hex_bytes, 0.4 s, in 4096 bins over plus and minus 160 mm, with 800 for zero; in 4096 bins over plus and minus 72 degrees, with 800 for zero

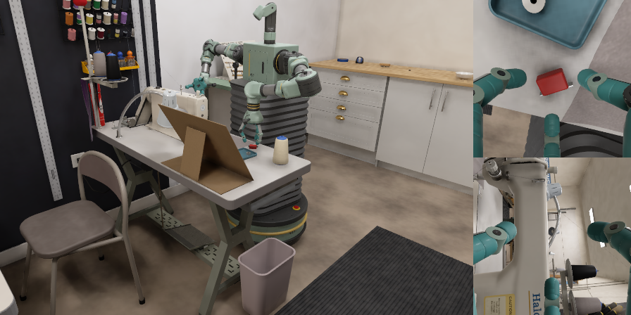R -233 409 2020, -9 -9 -99, -52 -85 12, 80, tips 0 -48 147, 41 24 147, -42 24 147. L 83 576 1594, 1 100 1, -100 1 -4, 59, tips 0 38 147, 33 -19 147, -32 -19 147. Base. Camera 1384, 0 39 92, 100 -1 0

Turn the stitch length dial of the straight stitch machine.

8008008008008008006EC8008008008008008008008008007FF8058ED8028017F295C800800800800800800800800800800800800
